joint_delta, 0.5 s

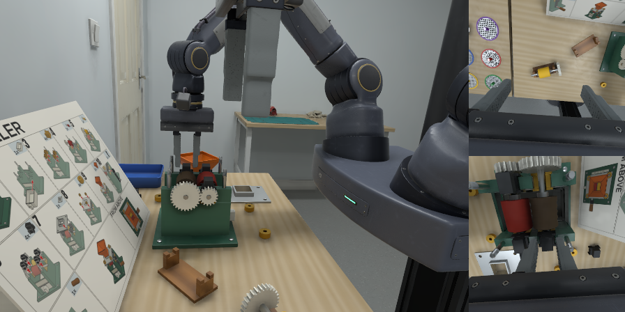R joints -9 44 5 96 -32 49 -54, 486 -112 143, 0 0 -100, 100 -1 0, 28. L joints -1 14 1 95 -21 73 8, 439 269 325, 0 0 -100, 0 -100 0, 110. Torso joints 529. Base. Camera 490 553 345, -16 -95 -27, -99 15 6

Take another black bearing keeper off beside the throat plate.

R499506495503494487505472 B500500500
